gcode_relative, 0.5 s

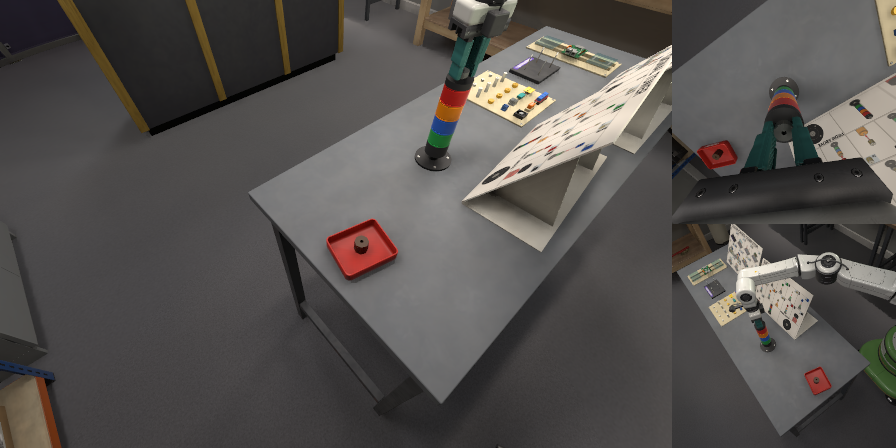R 845 -417 238, 0 0 -100, -25 -97 0, 25. Base. Head -36 54. Camera 502 152 546, 48 -34 -81, -59 -81 0

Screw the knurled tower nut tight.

G91 G1 X0.1 Y0.0 Z-0.2 A-0.3 B0.1 C-64.3 S19.1
